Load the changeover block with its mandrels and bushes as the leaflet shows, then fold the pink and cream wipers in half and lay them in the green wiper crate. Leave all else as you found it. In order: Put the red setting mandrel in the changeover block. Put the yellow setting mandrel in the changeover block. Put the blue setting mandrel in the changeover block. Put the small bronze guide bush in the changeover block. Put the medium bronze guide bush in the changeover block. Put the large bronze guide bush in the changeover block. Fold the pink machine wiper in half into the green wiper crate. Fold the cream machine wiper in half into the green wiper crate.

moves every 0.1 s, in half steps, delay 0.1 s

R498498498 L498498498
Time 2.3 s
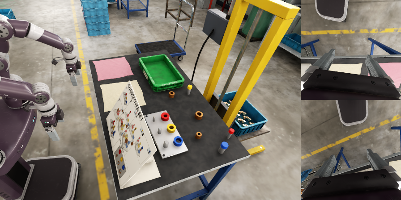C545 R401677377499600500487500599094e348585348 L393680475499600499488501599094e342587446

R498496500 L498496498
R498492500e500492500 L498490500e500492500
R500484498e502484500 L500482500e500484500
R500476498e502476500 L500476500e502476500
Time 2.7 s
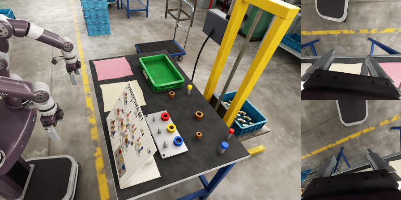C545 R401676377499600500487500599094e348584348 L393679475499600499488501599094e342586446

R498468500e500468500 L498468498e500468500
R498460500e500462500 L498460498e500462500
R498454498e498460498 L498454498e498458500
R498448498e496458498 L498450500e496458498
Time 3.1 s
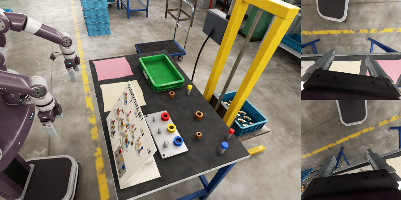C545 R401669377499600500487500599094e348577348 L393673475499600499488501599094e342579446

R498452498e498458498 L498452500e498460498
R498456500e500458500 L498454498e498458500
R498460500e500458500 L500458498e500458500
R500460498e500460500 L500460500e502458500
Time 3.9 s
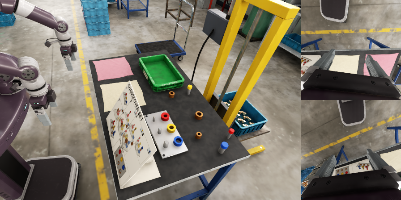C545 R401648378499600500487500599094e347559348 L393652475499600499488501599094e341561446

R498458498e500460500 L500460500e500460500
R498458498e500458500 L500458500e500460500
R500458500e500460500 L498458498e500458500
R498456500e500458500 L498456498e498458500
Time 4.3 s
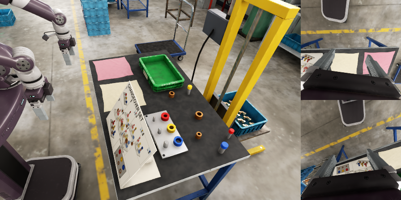C545 R401639377499600500487500599094e347550348 L393643475499600499488501599094e341552446

R498458498e500458500 L498458498e500458500
R498458498e500458500 L498456500e500458500
R498458498e500460500 L498458500e500458500
R498458498e500460500 L498458498e500458500
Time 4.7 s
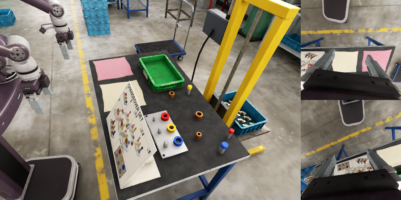C545 R401630377499600500487500599094e348540348 L393633475499600499488501599094e341542446

R500456500e500458500 L498456498e500458500
R498456500e500458500 L498454498e500458500
R498458498e500458500 L498456500e500458500
R498458498e500460500 L498458500e500460500
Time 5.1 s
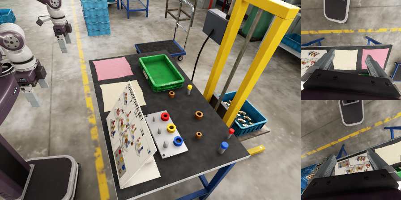C545 R401621378499600500488500599094e347531348 L393625475499600499488501599094e341533446

R498460498e500460500 L500460498e502460500
R498460498e500460500 L500458498e500460500
R500458500e500460500 L498458498e500460500
R498460500e500460500 L498460498e500460500
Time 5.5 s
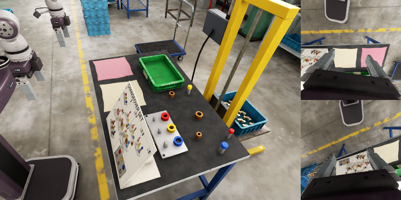C545 R401613377499600500487500599094e347522348 L393616475499600499488501599094e341524446

R498460498e500460500 L498460500e500460500
R498458498e500460500 L498458500e500460500
R498460498e500460500 L498460498e500460500
R498466498e502462502 L498466498e502460502
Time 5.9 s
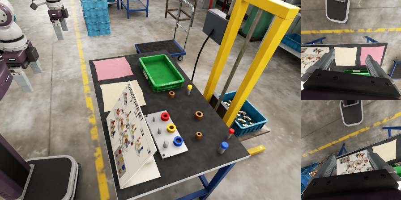C545 R401603377499600500487500599094e348513348 L393606475499600499488501599094e341515446

R498474498e504464502 L498472498e504464502
R498480500e502476502 L498480498e502476502
R498488500e500488500 L498488498e500488500
hold
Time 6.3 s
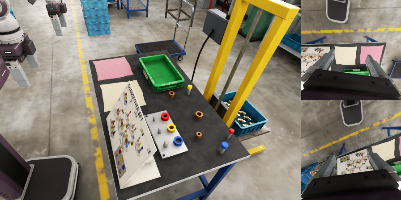C545 R401598377499600500488500599094e348506349 L393601475499600499488501599094e342508446

hold
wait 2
B501500500
B506499501
R500498498 L500498500 B513498503
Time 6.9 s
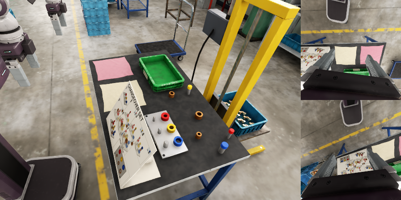C545 R401597377499600500488500599094e348505349 L393601475499600499488501599094e342507446

B520497505
B527496506
B535495507
B541495509
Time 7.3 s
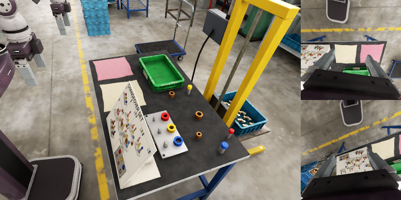C545 R409597378499600500486500599094e357505349 L399601476500600499487501599094e350507446

B546494510
B550493511
B555492512
B559492513
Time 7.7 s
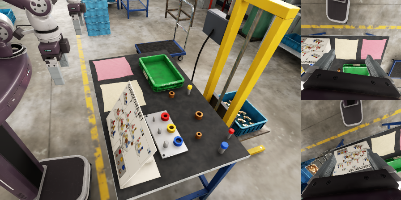C545 R430597381499600500483500599094e379505350 L417601479500600499484501599094e368507447

B562492514
B564492514
B566491514
B567491514
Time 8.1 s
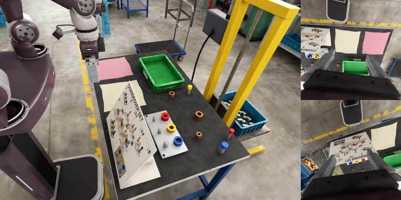C545 R458597386499600500479500598094e408505353 L441601483499600499480501598094e393507450

B567491515
B566491515
B564492514
B562492513
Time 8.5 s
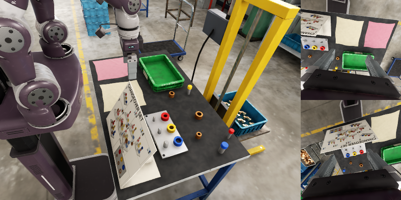C545 R488598393499600500475500597094e439505357 L467601489499600499475501597094e420507453

B559492513
B555492512
B550493511
B545494510
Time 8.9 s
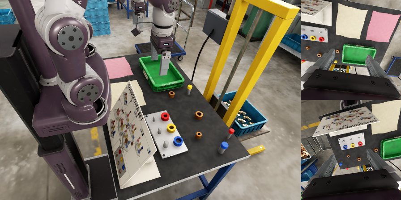C545 R515598400499600500471500596094e467505362 L489601495499600499471501596094e444507457

B540495509
B534496507
B527496506
B520497505
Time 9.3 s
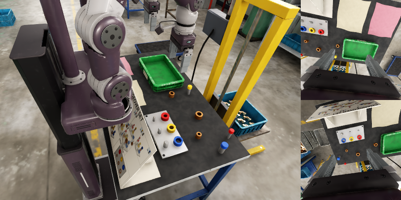C545 R532598405499600500468500595094e485505366 L505601499499600499469501595094e460507461

B513498503
hold
hold
hold
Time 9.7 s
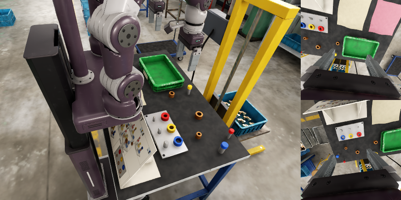C545 R539598407499600500467500594094e492505367 L510601501499600499468501595094e465507462

hold
hold
hold
hold
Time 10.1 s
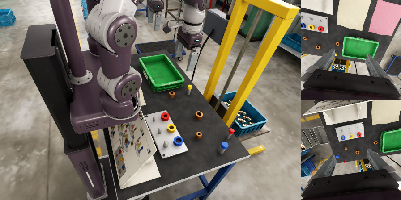C545 R538597407499600500467500595094e492505368 L509601501500600499468501595094e466507462

hold
hold
R512514497
R530532495500500498494
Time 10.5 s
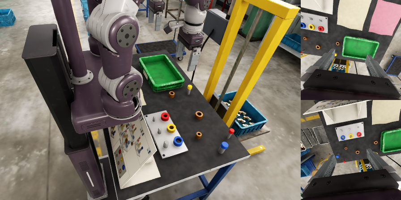C545 R538597407499600500467500595094e492505368 L509601501499600499468501595094e466507462

R548552492500502498500
R562564491500502498494
R570570491
R570574491500502498495
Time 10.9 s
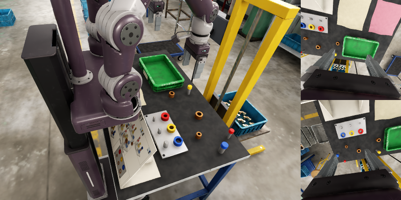C545 R548608406500600500468500595084e502509373 L509601501500600499468501595094e466507462

R569574489
R569572489502502498496
R571572489
R571574489500502498495
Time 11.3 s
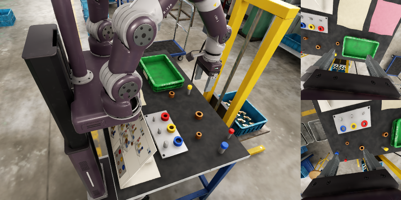C545 R564625404499600500470500595075e519519379 L509601501500600499468501595094e466507462

R571574489
R570574491500502498496
R570574491
R569574489500502496496
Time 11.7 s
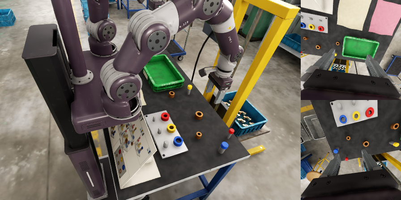C545 R579641402499600500471500596066e535533382 L509601501500600499468501595094e466507462

R569574489
R571572489500502496495
R572574491502502494500
R572574491504502490496
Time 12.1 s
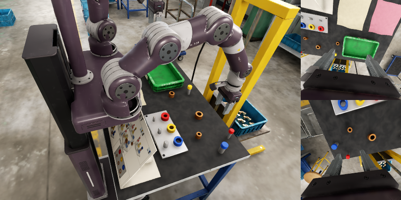C545 R595658400499600500472500596057e548551383 L509601501500600499468501595094e465507462

R574574491505502480500
R576572493507502470496
R570572493510502466500
R560568495509500468500
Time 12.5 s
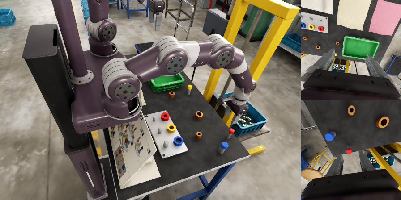C545 R609673399509600503473500596048e555570381 L509601501500600499468501595094e465507462

R542554498507500472500
R524538499505502476500
R508520500503502484500
R500504500
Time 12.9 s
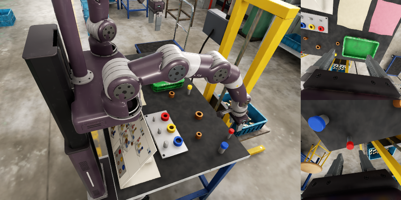C545 R621688398531595508474500597049e556582379 L509601501499600499468501595094e465507462

hold
hold
hold
hold
hold
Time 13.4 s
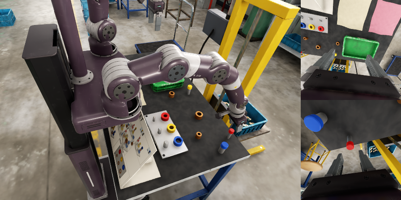C545 R621688398533594509475500597049e556583380 L509601501499600499468501595094e465507462

R498498498
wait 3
R498514500
R498532500
R498542500
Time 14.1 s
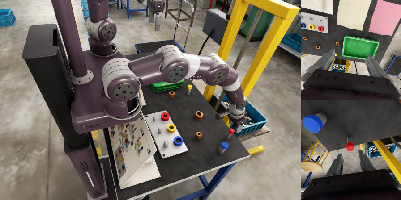C545 R621691398533594509475500597049e556584379 L509601501499600499468501595094e465507462

R500542500
R500538500500498500500
R498532500
R498516500
